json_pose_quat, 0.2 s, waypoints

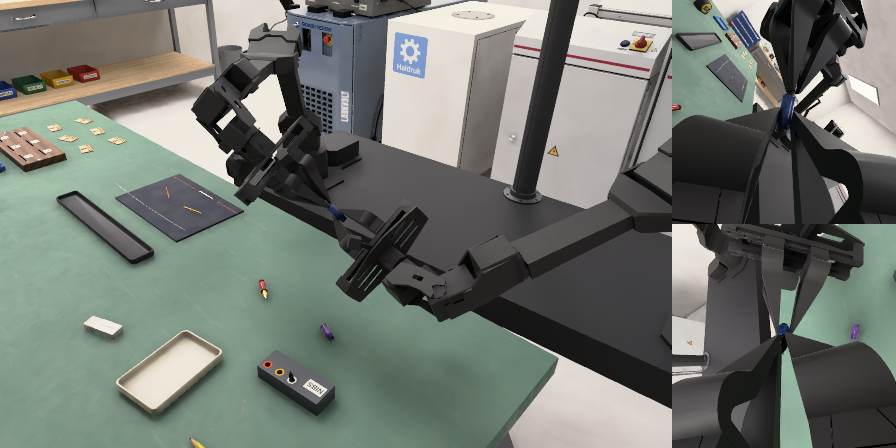R 423 -78 211, -37 65 -66, 90 9 -42, 5. L 411 -47 187, -25 -97 6, -70 23 68, 11. Camera 920 371 587, -65 -55 -53, -65 76 0
{"right": {"position": [0.423, -0.078, 0.211], "rotation": [0.400, -0.670, -0.618, -0.093], "gripper": 0.005}, "left": {"position": [0.411, -0.047, 0.187], "rotation": [0.699, 0.586, -0.353, 0.205], "gripper": 0.011}}

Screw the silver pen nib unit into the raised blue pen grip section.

{"right": {"position": [0.423, -0.077, 0.211], "rotation": [0.411, -0.780, -0.472, -0.013], "gripper": 0.000}, "left": {"position": [0.412, -0.047, 0.187], "gripper": 0.007}}
